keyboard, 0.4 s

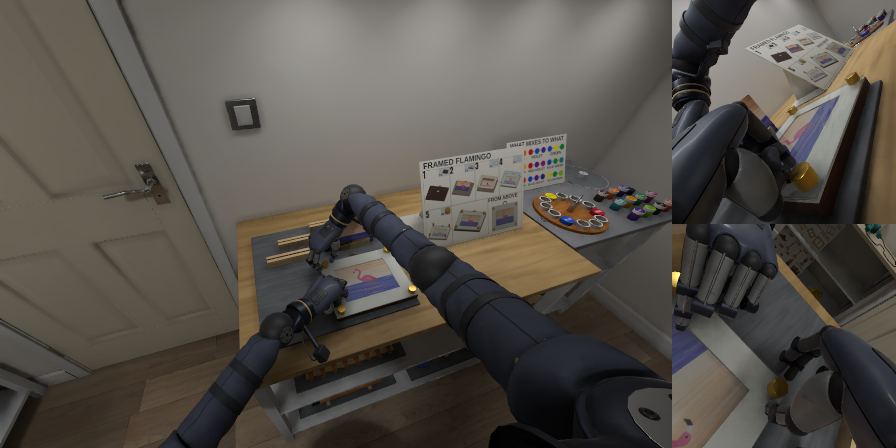R -32 599 498, 0 100 0, -84 0 -54, 30, tips 15 25 124, 23 70 125, 6 69 125, -10 40 66, -21 39 59. L 22 608 388, 41 79 46, -53 61 -59, 0, tips 21 -44 80, 17 -49 125, 6 -43 75, -10 -40 66, -22 -39 60. Base. Camera 646, 0 66 75, 100 0 0

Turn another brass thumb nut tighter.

R> f2 w1 x12 thumb 0 5 0 index 0 -5 0 middle 0 -5 0 L> index 0 0 1
